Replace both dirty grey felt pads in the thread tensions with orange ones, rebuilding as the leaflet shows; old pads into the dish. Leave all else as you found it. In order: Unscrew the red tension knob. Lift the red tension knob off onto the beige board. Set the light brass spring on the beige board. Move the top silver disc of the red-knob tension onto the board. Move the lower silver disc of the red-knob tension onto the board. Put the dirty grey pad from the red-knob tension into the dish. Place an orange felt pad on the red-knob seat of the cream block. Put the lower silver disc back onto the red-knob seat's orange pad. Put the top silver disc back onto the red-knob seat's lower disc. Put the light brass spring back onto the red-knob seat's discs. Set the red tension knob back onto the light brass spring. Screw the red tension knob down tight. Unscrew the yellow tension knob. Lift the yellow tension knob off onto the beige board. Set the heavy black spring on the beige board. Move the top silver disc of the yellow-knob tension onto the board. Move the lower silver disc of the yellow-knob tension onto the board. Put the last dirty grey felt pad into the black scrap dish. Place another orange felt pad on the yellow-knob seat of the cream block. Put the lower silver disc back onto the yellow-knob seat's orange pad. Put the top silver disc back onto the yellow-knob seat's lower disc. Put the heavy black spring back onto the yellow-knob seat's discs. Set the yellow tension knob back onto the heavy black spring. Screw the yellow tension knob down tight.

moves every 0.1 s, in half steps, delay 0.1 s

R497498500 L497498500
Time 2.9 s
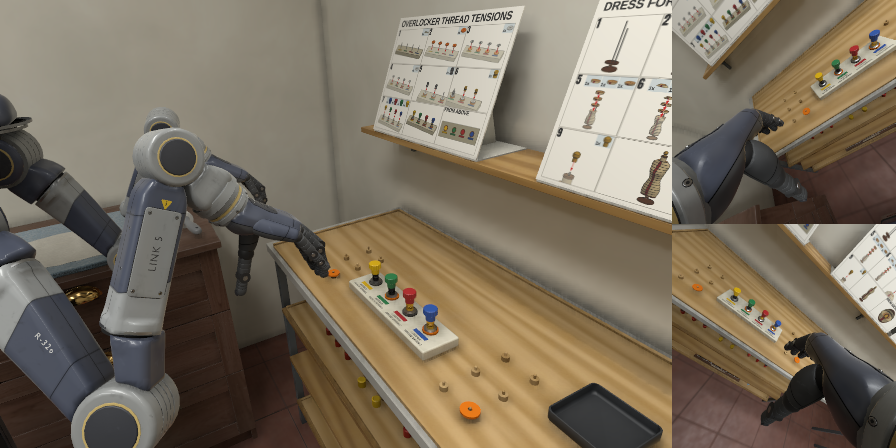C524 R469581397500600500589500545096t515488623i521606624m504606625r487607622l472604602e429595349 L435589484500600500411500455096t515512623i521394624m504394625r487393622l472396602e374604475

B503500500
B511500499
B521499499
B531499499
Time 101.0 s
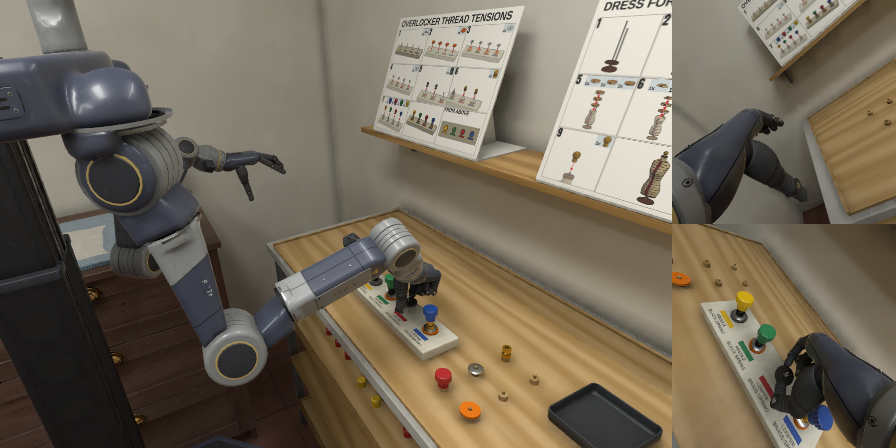C524 R525632447495600506555497583015t518526607i518566608m506545563r490542556l478541551e449607391 L440596553545587521422550463096t515512623i521394624m504394625r487393622l472396602e376608475

R513448482502510501500
R527456465502520501500
R543468447500528500500
R555478434500532500500
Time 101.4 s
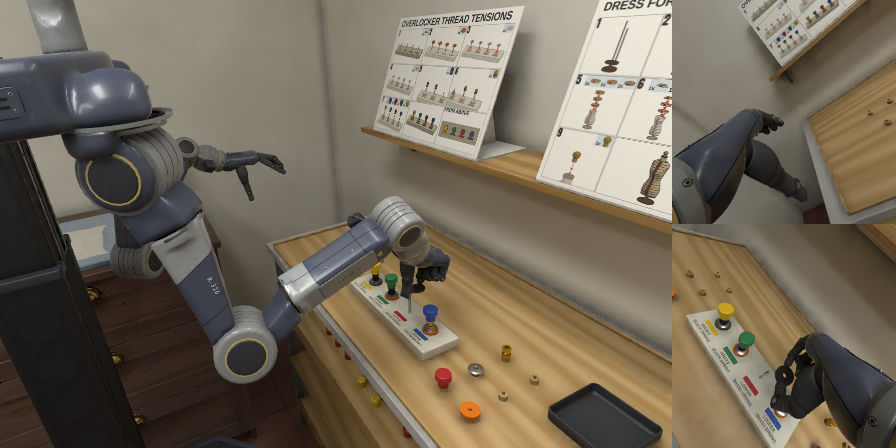C524 R529621442495600507564497577015t518526607i517566608m506545563r490543556l478542551e453605390 L440596553545587521422550463096t515512623i521394624m504394625r487393622l472396602e376608475

R561486426500534500500
R561492426500536500500
R561500426498536499500
R560508425498534499500
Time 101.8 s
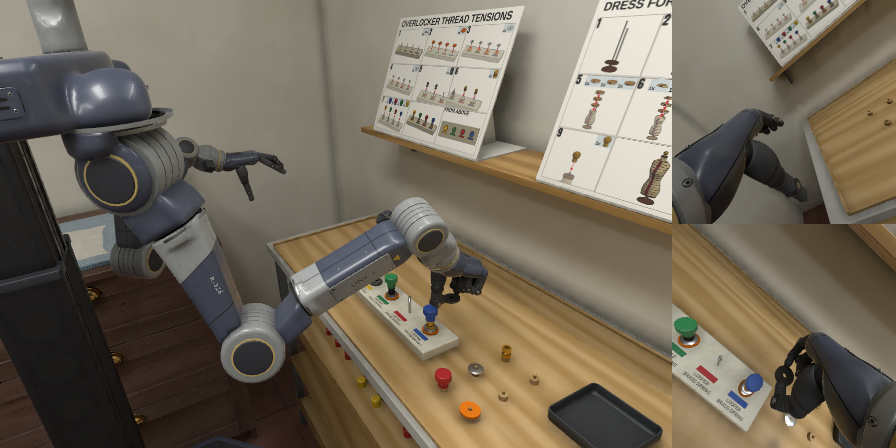C524 R543619426497600509582497557015t518526607i517566608m506545563r490543556l478542551e457604388 L440596553545587521422550463096t515512623i521394624m504394625r487393622l472396602e376608475

R558512426500534500500t500505497
R560512427500536500500t500507496i502491496
R560514427498536499500t500509496i502490495
R560514427498534499500t500510495i502488494
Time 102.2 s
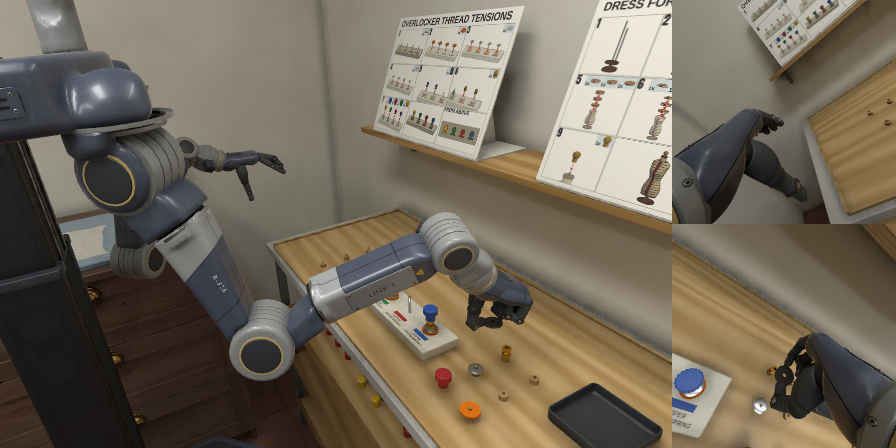C524 R559622407499600509595498530015t518526607i518566608m506545563r490543556l478542551e463601386 L440596553545587521422550463096t515512623i521394624m504394625r487393622l472396602e376608475

R559516429498534499500t500512495i502487494
R557518428498534499500t500513494i502485493
R557518428498536499500
R559520429498536499500t501516493i503483492
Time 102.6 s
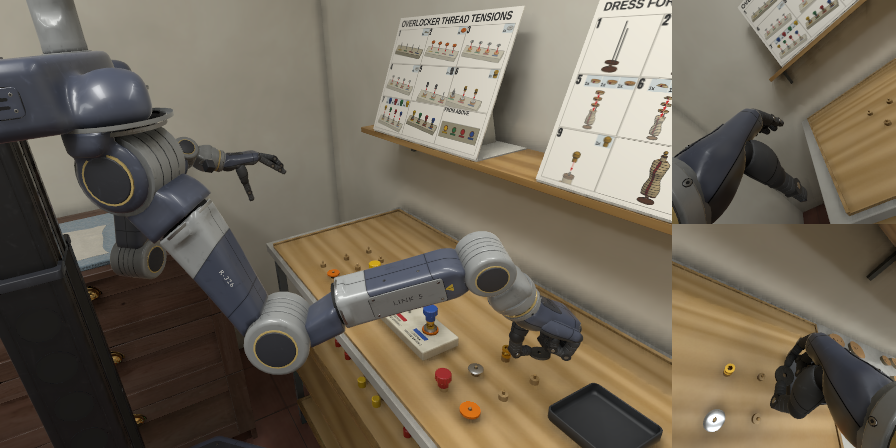C524 R572626391501600508600498503015t518526607i517566608m506545563r490543556l478542551e471596385 L440596553545587521422550463096t515512623i521394624m504394625r487393622l472396602e376608475

R559522432500534497500
R555522434500534497500
R543520447498536499500
R527516465498534499500
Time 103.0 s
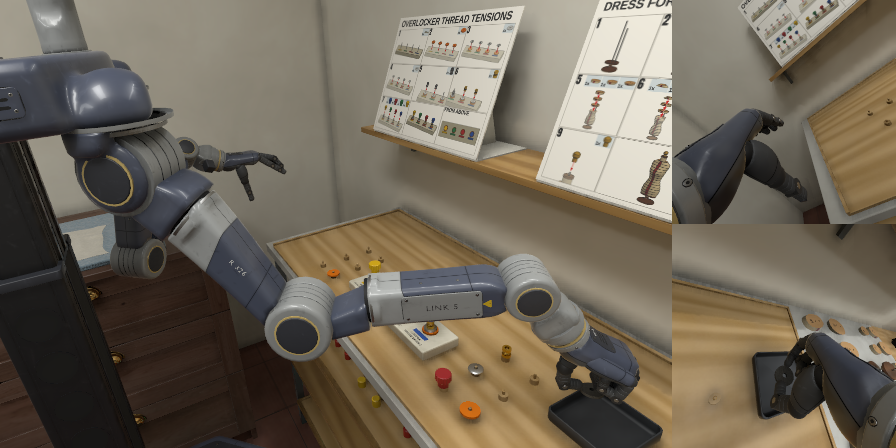C524 R583631378503600508598498480014t518526607i517566608m506545563r490543556l478542551e477591383 L440596553545587521422550463096t515512623i521394624m504394625r487393622l472396602e376608475

R514512483498522499500
R505506494498510499500
R500502500t500514493i503485493
Rt500510495i502489495
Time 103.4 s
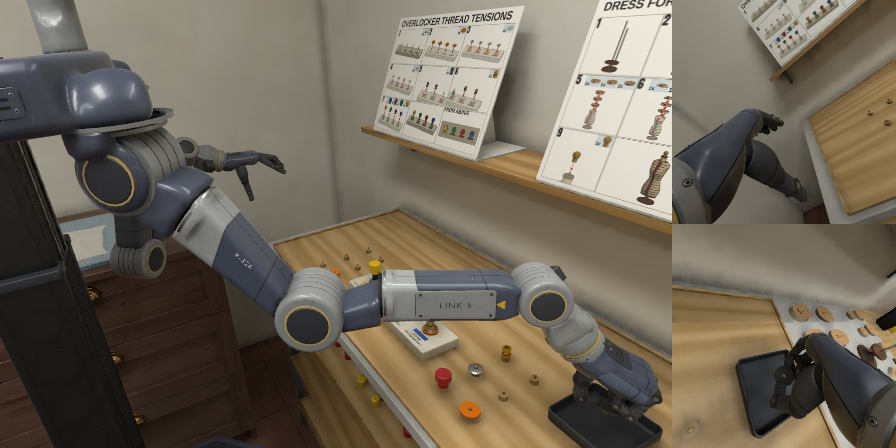C524 R587634374505600507594498466014t518526607i517566608m506545563r490543556l478542551e481587384 L440596553545587521422550463096t515512623i521394624m504394625r487393622l472396602e376608475

Rt499507496i501491496
hold
hold
Ri502491496
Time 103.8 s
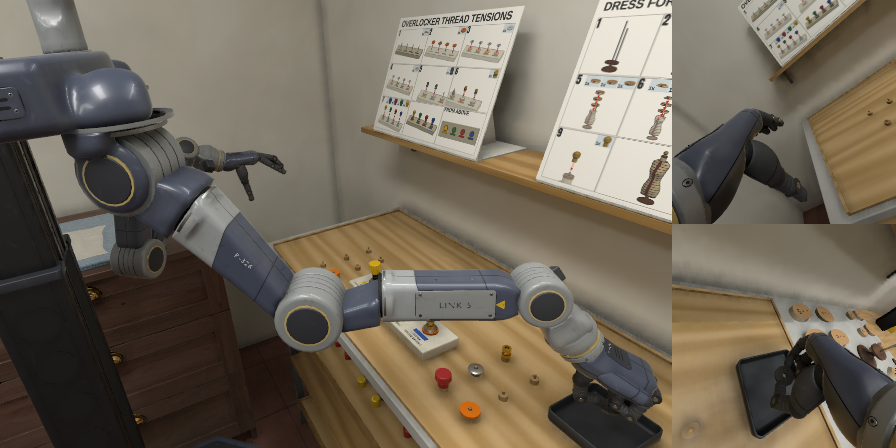C524 R587634374505600507594498467015t518526607i517566609m506545563r490543556l478542551e481587384 L440596553545587521422550463096t515512623i521394624m504394625r487393622l472396602e376608475

hold
hold
hold
R499506502
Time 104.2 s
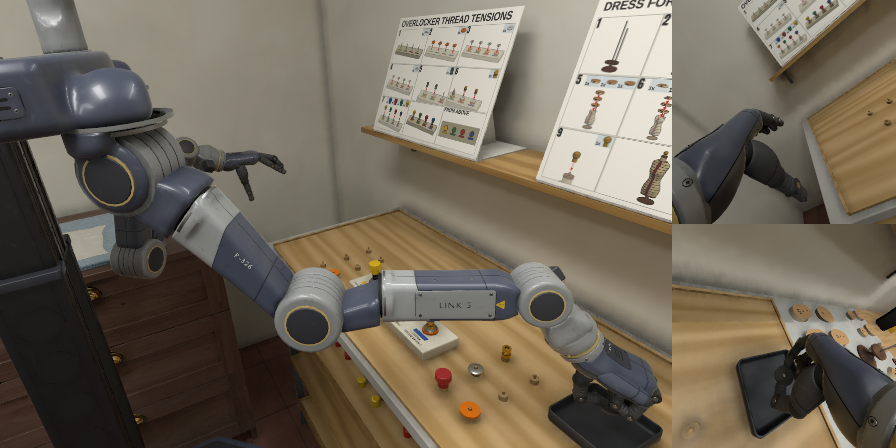C524 R587634374505600507594498467014t517526607i518566609m506545563r490543556l478542551e481587384 L440596553545587521422550463096t515512623i521394624m504394625r487393622l472396602e376608475

R500518500
R500526500
R499530502
R499526502
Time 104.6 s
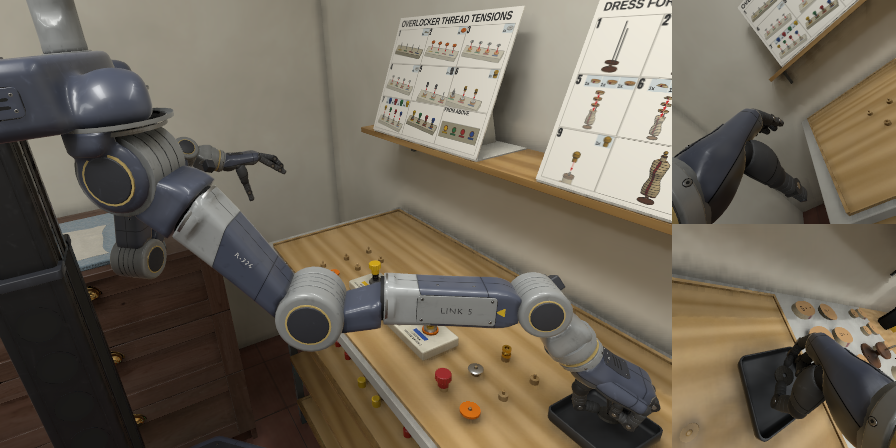C524 R587639374505600507594498467014t517526607i518566609m506545563r490543556l478542551e481587384 L440596553545587521422550463096t515512623i521394624m504394625r487393622l472396602e376608475

R497520500
R497512500
R497506500
hold
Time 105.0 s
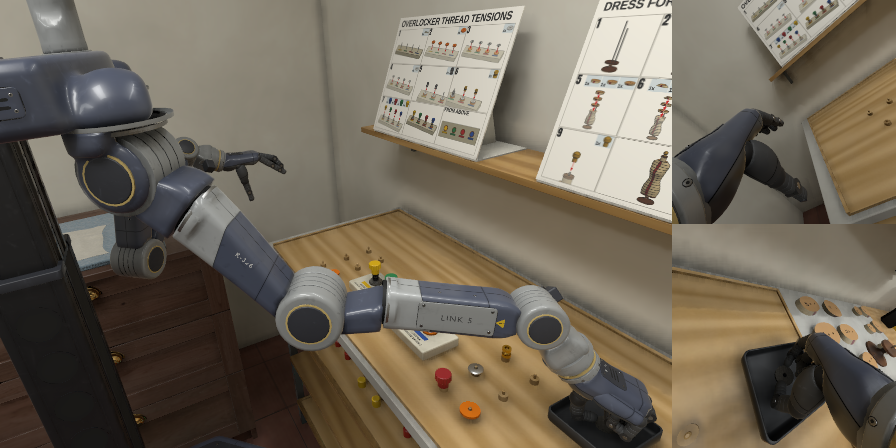C524 R587643375505600507594498467014t517526607i518566609m506545563r490543556l478542551e481587384 L440596553545587521422550463096t515512623i521394624m504394625r487393622l472396602e376608475

hold
Rt500505498i501493497
Rt500502499i500498499
Rt500499500i500501500
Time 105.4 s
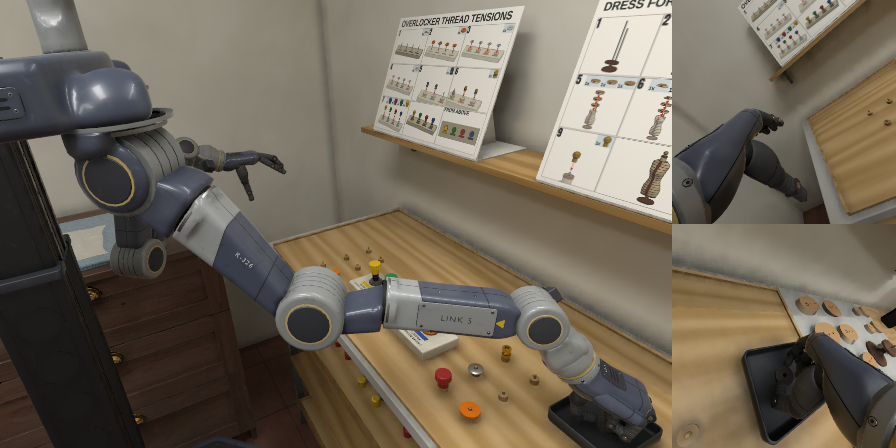C524 R587643375505600507594498467014t517526607i518566609m506545563r490543556l478542551e481587384 L440596553545587521422550463096t515512623i521394624m504394625r487393622l472396602e376608475

Rt500498500i500502500
Rt500496500i500504500
Rt499493500i499508499m500499503r500498502l500499502
R498496499t499495499i499506499m500499506r500497504l500499503
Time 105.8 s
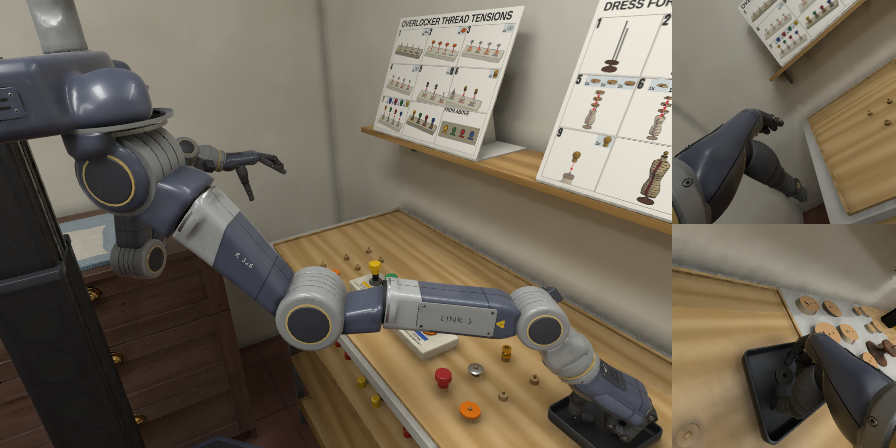C524 R587643375505600507594498467021t517522607i518570608m506545563r490543556l478542551e481587384 L440596553545587521422550463096t515512623i521394624m504394625r487393622l472396602e376608475

Rr500498506l501498506
R497494500m500500506l501499503
R497490500t500501500m500500506r500500503l501498503
R497486500r500500502l501499503
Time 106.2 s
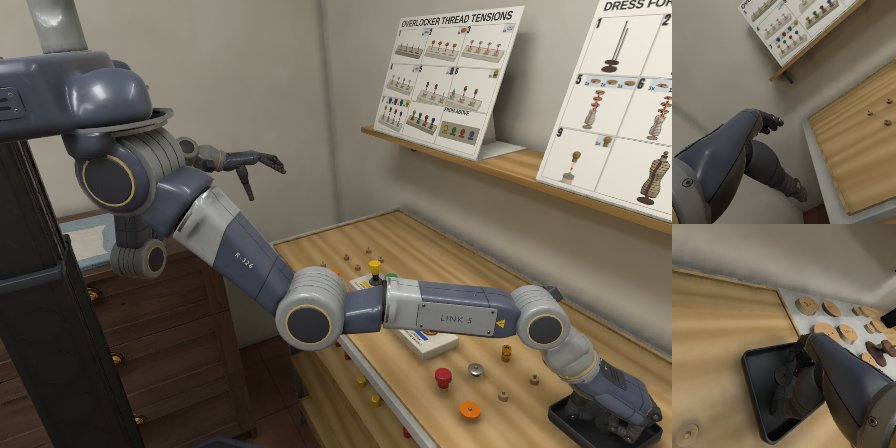C524 R587642375505600507594498467025t516519606i517574608m506544571r490540562l479540556e481587384 L440596553545587521422550463096t515512623i521394624m504394625r487393622l472396602e376608475

R497480500r500500502
R497472500m500500501r500500502l500500502
R494468500500496500500r500500502
R483472504500488500500r500500502l500500501
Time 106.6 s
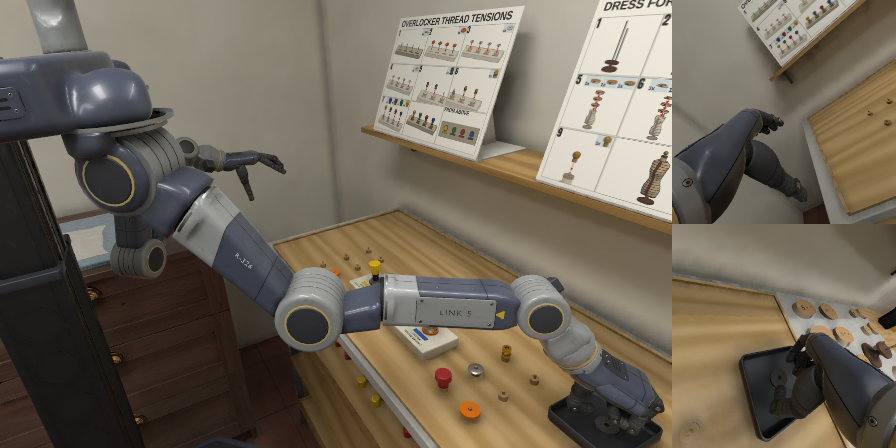C524 R587637375505600507595498468024t516520606i517574608m506544574r490540565l479539559e481588384 L440596553545587521422550463096t515512623i521394624m504394625r487393622l472396602e376608475

R468480507500478500500e474522488
R455486509500472500500e463530484
R447490510500468500500
R443492511500466500500
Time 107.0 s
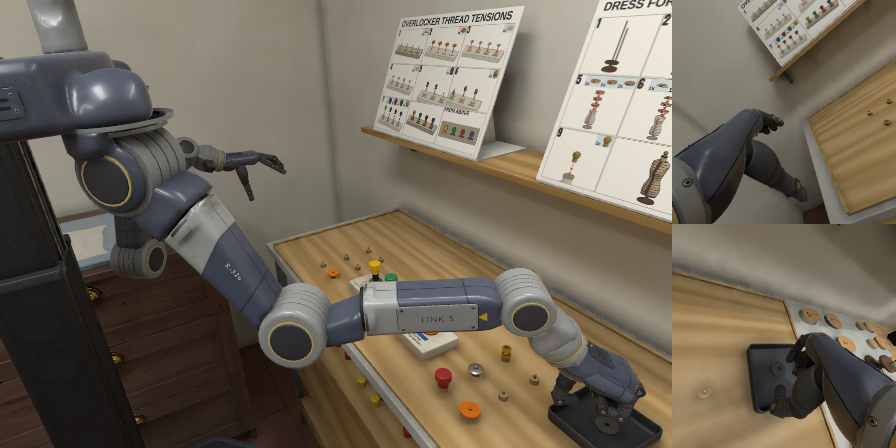C524 R579634376504600507599497484024t516520606i517574608m506544574r490540566l479539560e475592382 L440596553545587521422550463096t515512623i521394624m504394625r487393622l472396602e376608475

R444494510500466500500
R446496511502466501500
R444498513502464501500
R443500511500464500500
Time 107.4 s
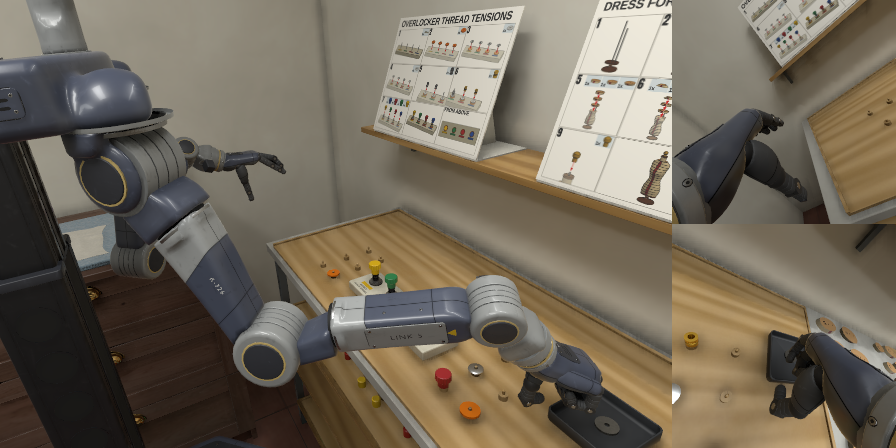C524 R566633379502600508599497514024t516520606i517574608m506544574r490540566l479539560e465599380 L440596553545587521422550463096t515512623i521394624m504394625r487393622l472396602e376608476

R444500510500466500500
R446500511502466501500
R446502511502466501500
R444504510502466501500
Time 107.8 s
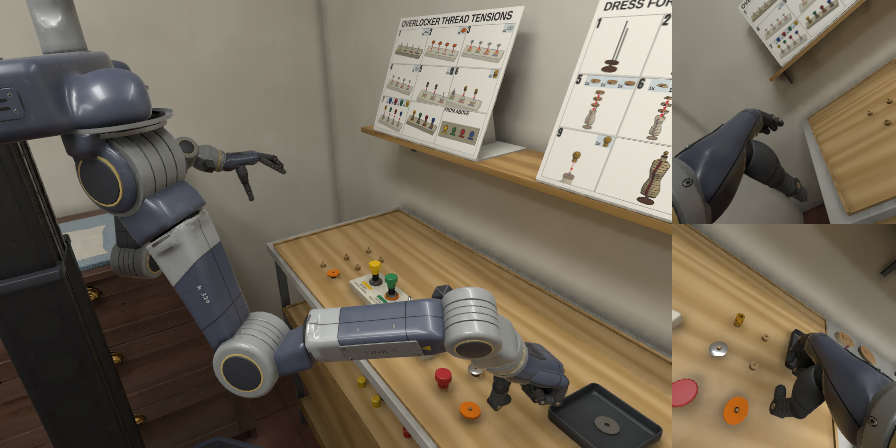C524 R555633381500600508593497536024t516520606i517574608m506544574r490540566l479539560e459602380 L440596553545587521422550463096t515512623i521394624m504394625r487393622l472396602e376608476

R446506511502466501500
R446508511500466500500
R450510509500466500500
R462510507502466501500
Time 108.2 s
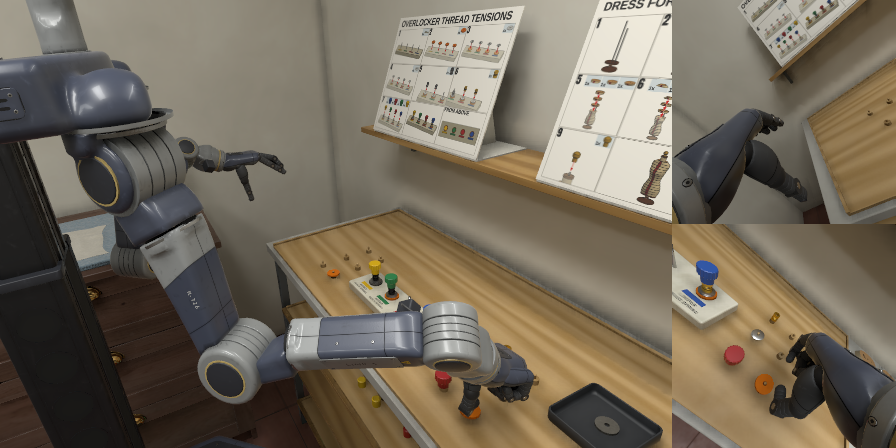C524 R543635384498600508580497560024t516520606i517574608m506544574r490540566l479539560e454604380 L440596553545587521422550463096t515512623i521394624m504394625r487393622l472396602e376608476

R475510505502470501500
R487506502499482502500
R494504500499492502500
hold
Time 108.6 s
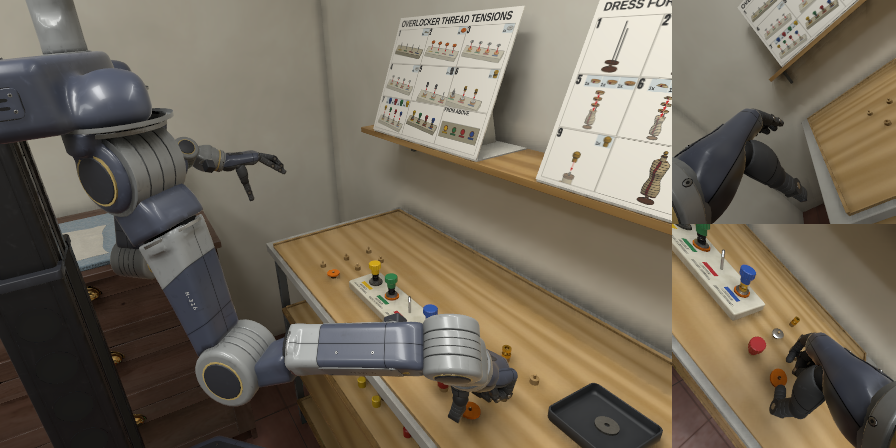C524 R538637384496600507568497573024t516520606i517574608m506544574r490540566l479539560e453604379 L440596553545587521422550463096t515512623i521394624m504394625r487393622l472396602e376608476

hold
hold
R497506500
R497514500
R497520500
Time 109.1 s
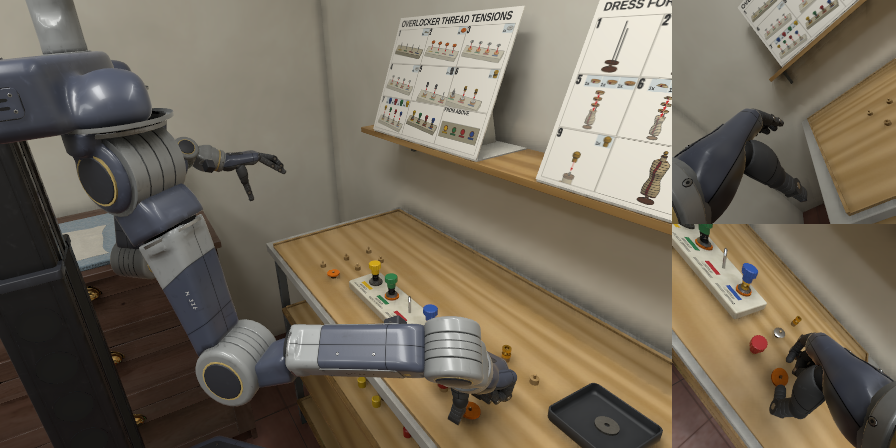C524 R538639384496600507568498574024t516520606i517574608m506544574r490540566l479539560e453604379 L440596553545587521422550463096t515512623i521394624m504394625r487393622l472396602e376608476

R497520500
R497514500
R500506500
hold
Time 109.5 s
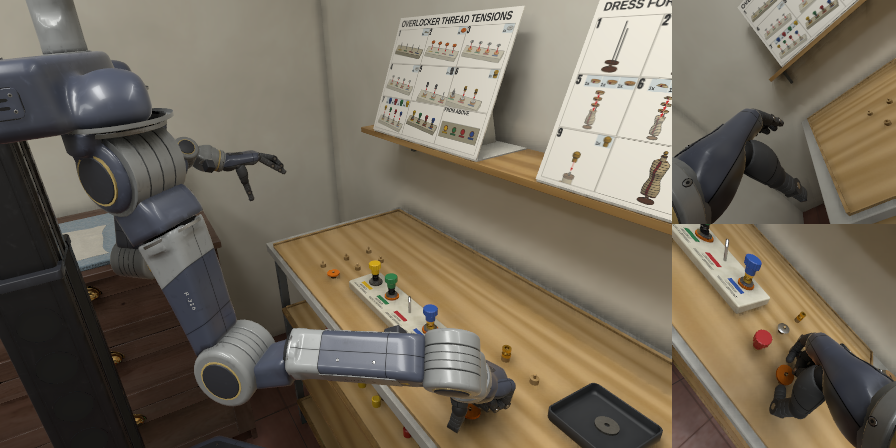C524 R538642384496600507568498574024t516520606i517574608m506544574r490540566l479539560e453604379 L440596553545587521422550463096t515512623i521394624m504394625r487393622l472396602e376608476

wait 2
Rt501505500i500495500
hold
Ri500495500
Rt500502500i500495500
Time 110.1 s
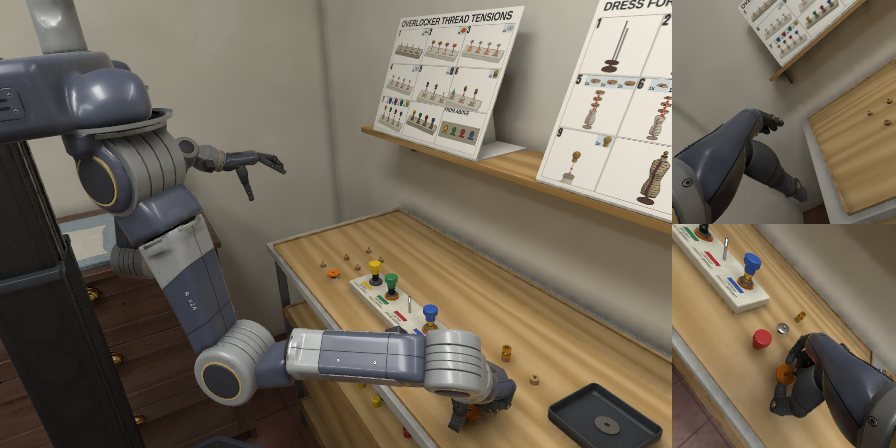C524 R538642384496600507568498574018t517524606i517570608m506544574r490540566l479539560e453604379 L440596553545587521422550463096t515512623i521394624m504394625r487393622l472396602e376608476

Ri501495500
Rt500501500i501495500
Rt500498500i500499500
Rt500502499i500497498m500500499r500500499l500500499
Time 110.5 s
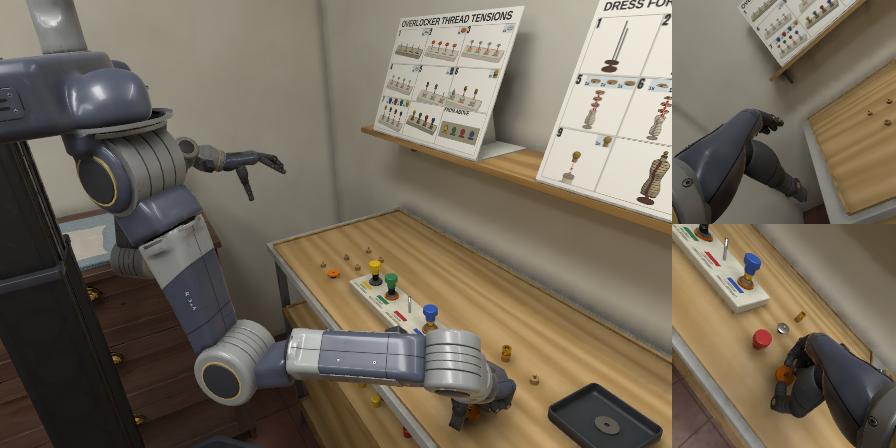C524 R538642384496600507568497574015t517525607i518566608m506544574r490540566l479539560e453604379 L440596553545587521422550463096t515512623i521394624m504394625r487393622l472396602e376608476

Rt500503499m500500498r500500498l500500498
Rt500504499i501495498m500500497r500500497
Rt500504499i501494498m500500497r500500497l500500498
R497500500t500504498i501493498m500500497l501501498
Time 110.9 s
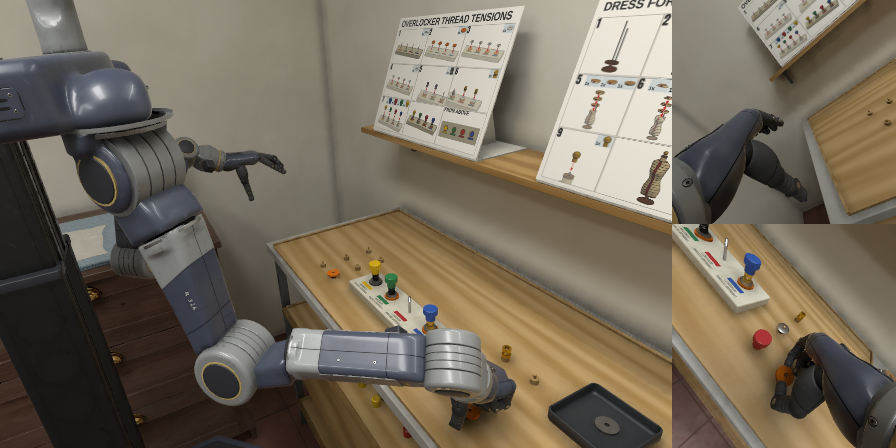C524 R538642384496600507568498574014t517526607i517566608m506544571r490540564l478539558e453604379 L440596553545587521422550463096t515512623i521394624m504394625r487393622l472396602e376608476

Rt500505498r500501498l501501498
Rt500506498i501492497m500500498r500501498l500501498
hold
R497500500500498500500t501507497i502490496m500500498r500501498l500500498
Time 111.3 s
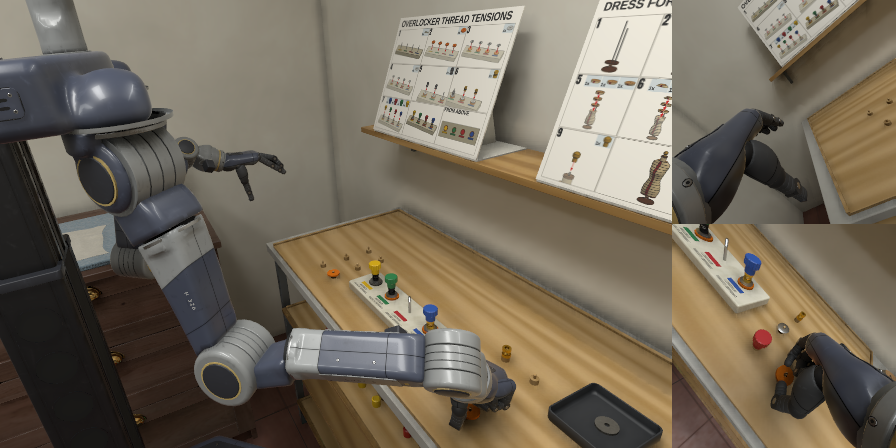C524 R538642384496600507568498574014t517526607i517566608m506544569r490541561l479540556e453604379 L440596553545587521422550463096t515512623i521394624m504394625r487393622l472396602e376608476

hold
hold
Rt500509496i502489495m500500498r500500498l500501499
hold
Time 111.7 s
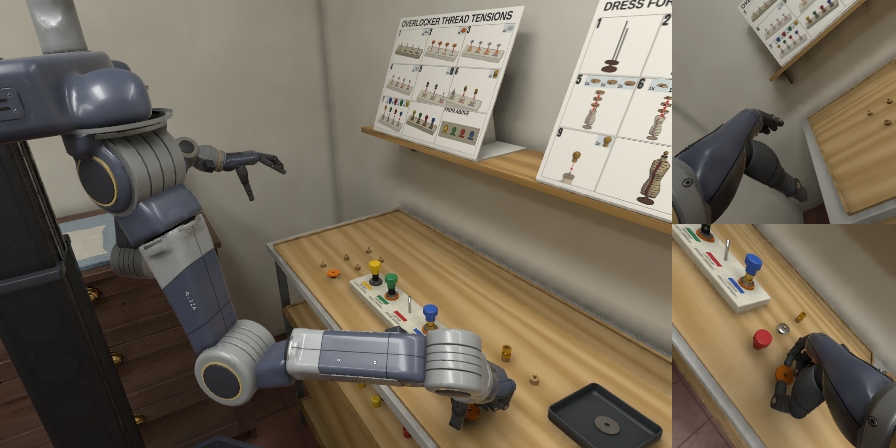C524 R538642384496600507567498574014t517526607i518566608m506544567r490542560l479540554e453604379 L440596553545587521422550463096t515512623i521394624m504394625r487393622l472396602e376608476

Rt500510496i502487494m500501498l500501499
hold
Rt501511495i502486493m500501498r499501498l500500499
hold
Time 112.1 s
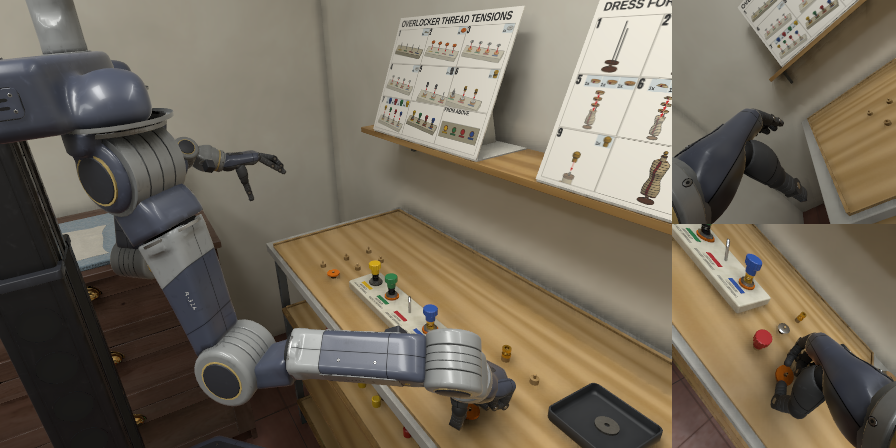C524 R538642384496600507567498574014t517526607i518566608m506545565r490542558l478541553e453604379 L440596553545587521422550463096t515512623i521394624m504394625r487393622l472396602e376608476

hold
R500496500
R500488500
R500478500t500512495m500500499l500501499
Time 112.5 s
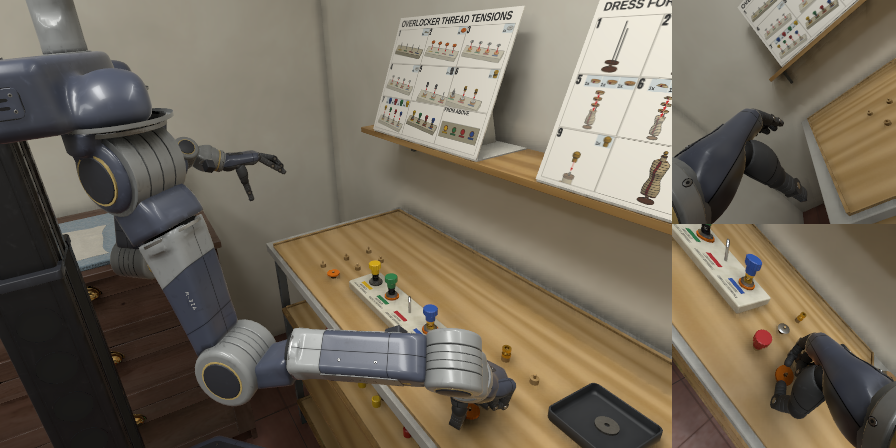C524 R538642384495600507567498574015t518526607i517566608m507545563r490543557l478541552e453604379 L440596553545587521422550463096t515512623i521394624m504394625r487393622l472396602e376608476

R497468503
R494458519501498498500
R490452539500496500500
R484454565500496500500
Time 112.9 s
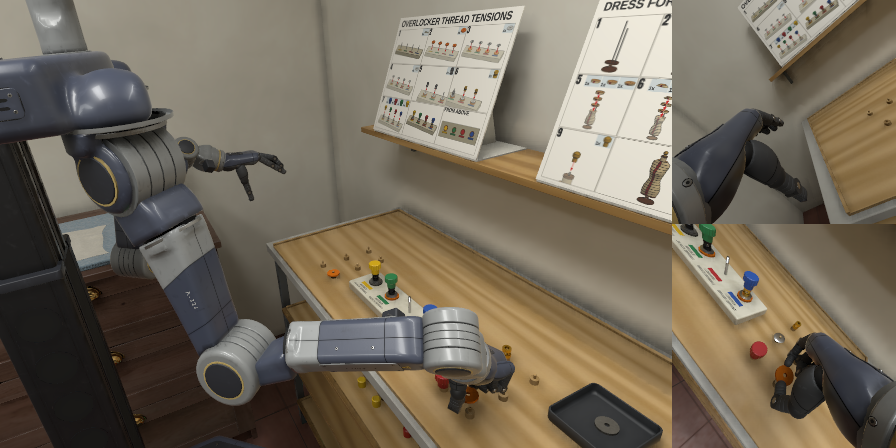C524 R538634387496600507566497575015t517526607i517566608m507545563r490543556l478542551e454604379 L440596553545587521422550463096t515512623i521394624m504394625r487393622l472396602e376608476

R481460584500496500500
R479464592500494500500
R479464592502494501500
R477468591502496501500
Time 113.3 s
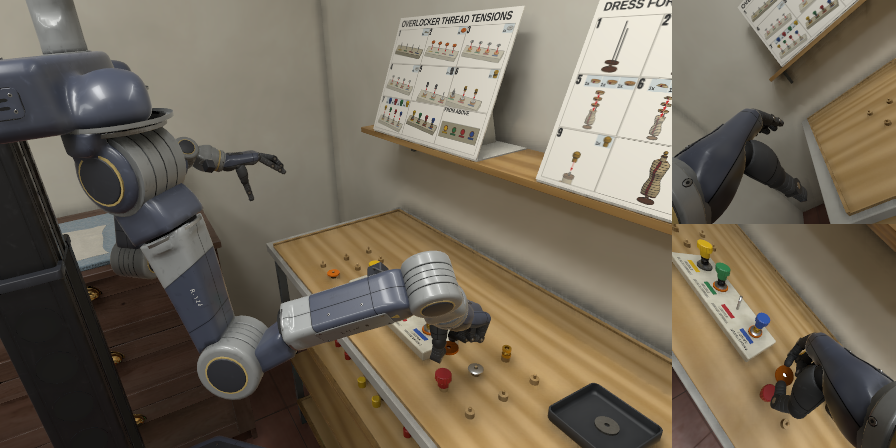C524 R533625408495600507563498577015t517526607i517566608m507545563r490543556l478542551e452605384 L440596553545587521422550463096t515512623i521394624m504394625r487393622l472396602e376608476

R477472594500496500500
R479484595501494498500
R477496597501494498500
R476504595502496501500
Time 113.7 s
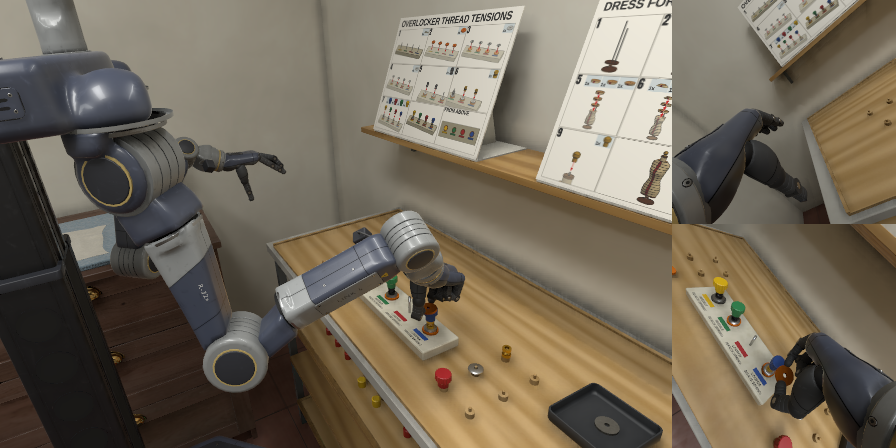C524 R529621427495600507560497580015t517526607i517566608m507545563r490543556l478542551e452606387 L440596553545587521422550463096t515512623i521394624m504394625r487393622l472396602e376608476

R478510590502496501500
R482516569501494498500
R488518548
R492512525500498500500
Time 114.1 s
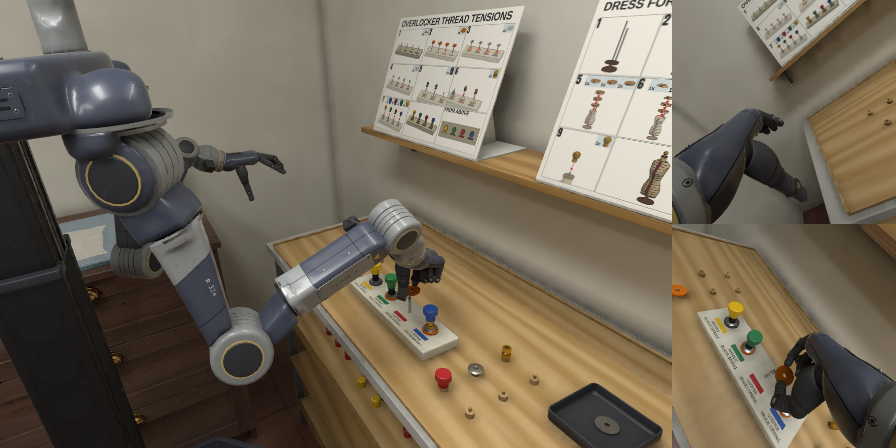C524 R525624446495600507557497582015t517526607i517566608m507545562r490543556l478542551e451606390 L440596553545587521422550463096t515512623i521394624m504394625r487393622l472396602e376608476

R495506509500498500500
R499502502
hold
hold
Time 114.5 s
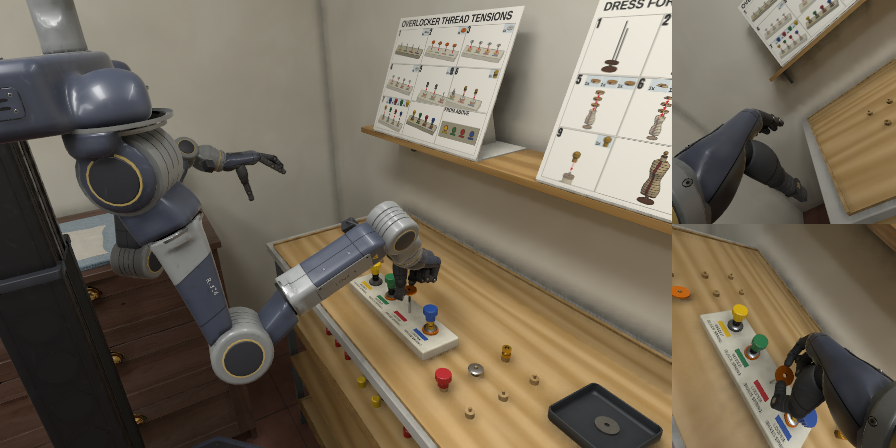C524 R524625447495600507557497582015t517526607i517566608m507545563r490543556l478542551e451606391 L440596553545587521422550463096t515512623i521394624m504394625r487393622l472396602e376608476

hold
hold
hold
R500500497
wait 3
R497508500
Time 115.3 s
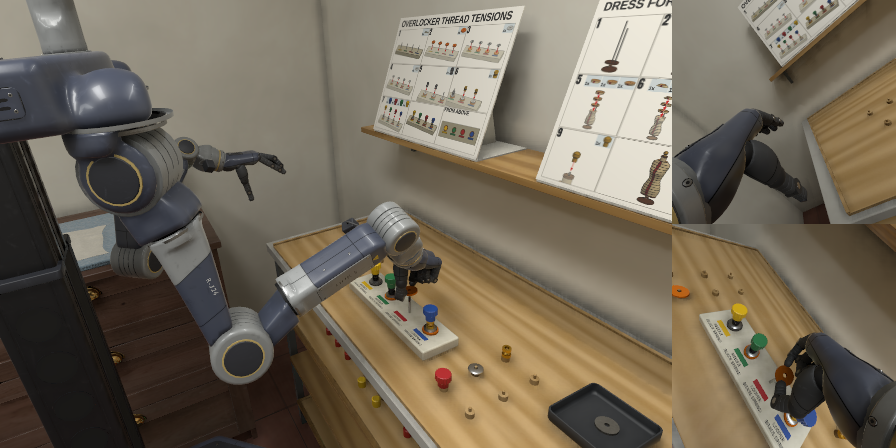C524 R525626447495600507557497582015t517526607i517566608m507545562r490543556l478542551e451606390 L440596553545587521422550463096t515512623i521394624m504394625r487393622l472396602e376608476

R497516500
R497518500
R499518502
R499522502
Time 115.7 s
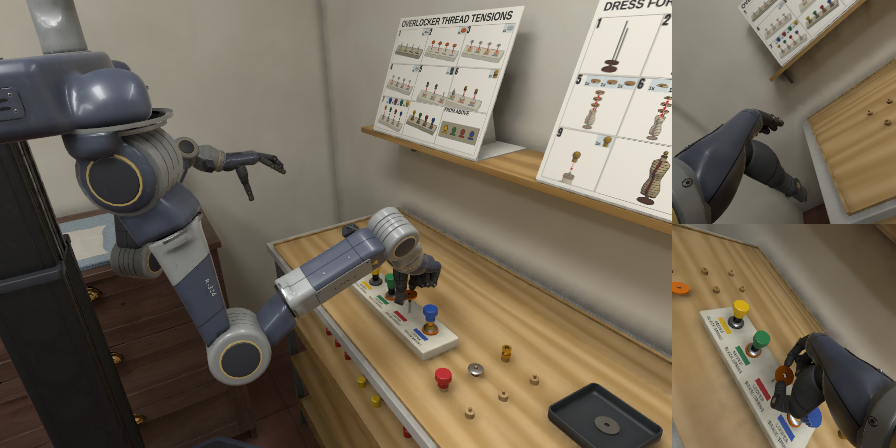C524 R524629447495600507557497582015t517526607i517566608m507545562r490543556l478542551e450607391 L440596553545587521422550463096t515512623i521394624m504394625r487393622l472396602e376608476

R498530499
R498532499
R498532499
R498522499
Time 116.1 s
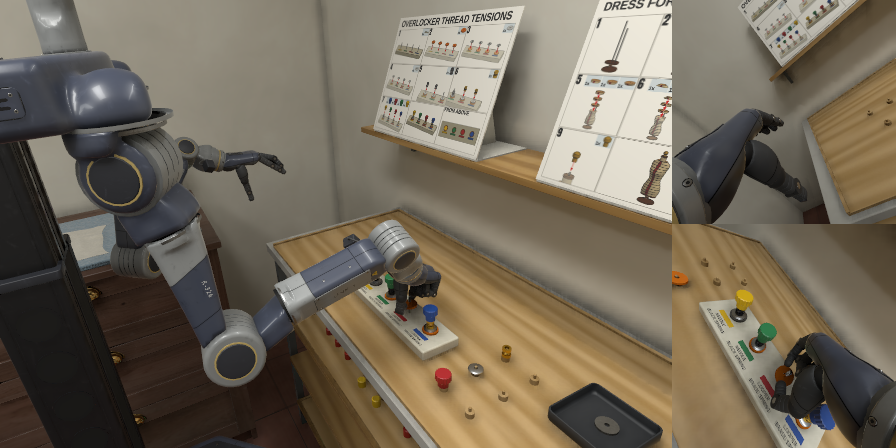C524 R525636447495600507557497582015t517526607i517566608m507545562r490543556l478542551e447607391 L440596553545587521422550463096t515512623i521394624m504394625r487393622l472396602e376608476

R498512499
R498506499
hold
hold
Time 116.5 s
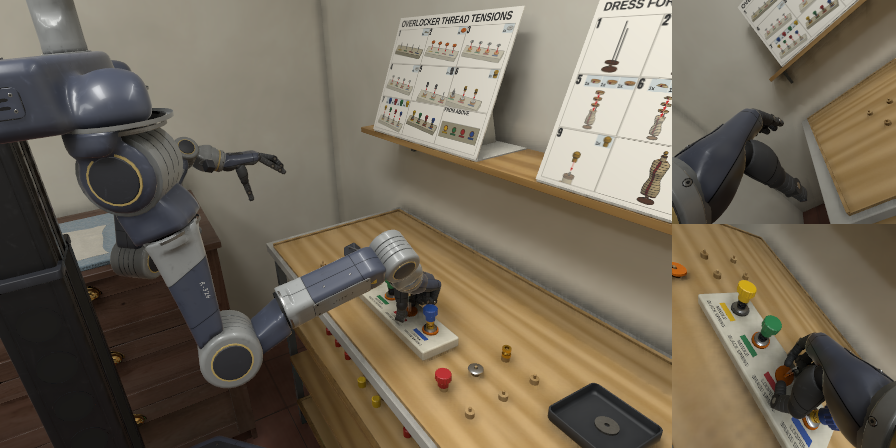C524 R525639447495600507557497582015t517526607i517566608m507545562r490543556l478542551e447607391 L440596553545587521422550463096t515512623i521394624m504394625r487393622l472396602e376608476

Rt499506497i501493497
R498498499t500499500i500499500
Rt500498500i500501500
Rt500497500i500503500
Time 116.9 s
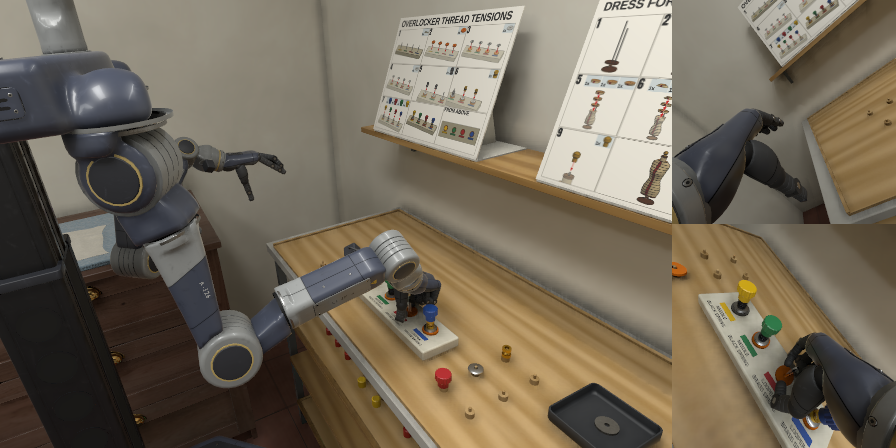C524 R525638447495600507557497582015t517526607i517566608m507545562r490543556l478542551e447607390 L440596553545587521422550463096t515512623i521394624m504394625r487393622l472396602e376608476

Rt499496500i499505500
Rt499496500i499506500m500499503r500499502l500499501
Rm500499506r500499504l501498505
Rl501499503
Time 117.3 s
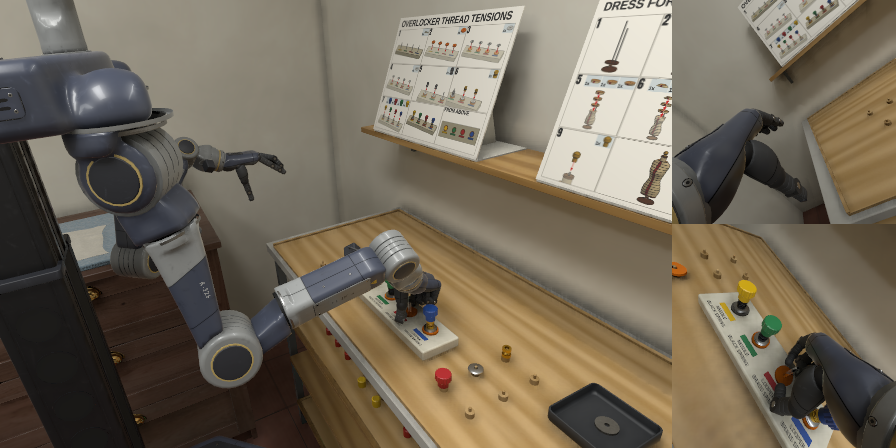C524 R525638447495600507557497582022t516521607i517572608m507544564r490542557l478542552e447607390 L440596553545587521422550463096t515512623i521394624m504394625r487393622l472396602e376608476

R497496500m500500506r500499506l501498505
R497494500i500500499m500500506l500500503
R498490499t500501499m500500503r500499505
R498482499m500500503r500500502l500500502
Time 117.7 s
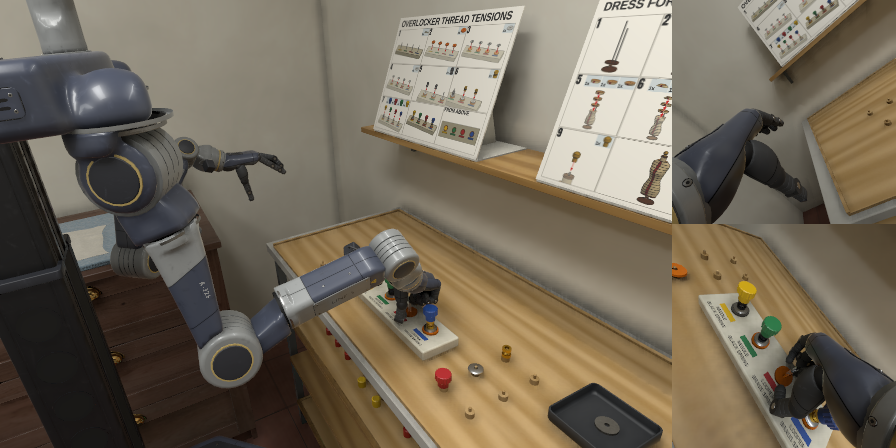C524 R524638447495600507557497582023t516520607i517573608m506544572r490541563l478540557e447607390 L440596553545587521422550463096t515512623i521394624m504394625r487393622l472396602e376608476

R500474500m500500503r500500502l501499502e511496494
R500466500m499500504
R498460499m500500501
R498458499
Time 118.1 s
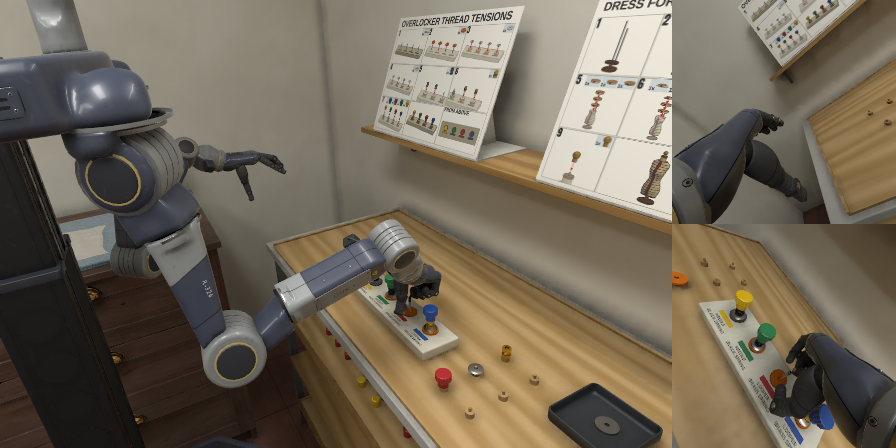C524 R525631447495600507557497582022t516521606i517573607m506544575r490541566l479539559e449606390 L440596553545587521422550463096t515512623i521394624m504394625r487393622l472396602e376608475

R505460488
R516464469
R526470448
R533480434
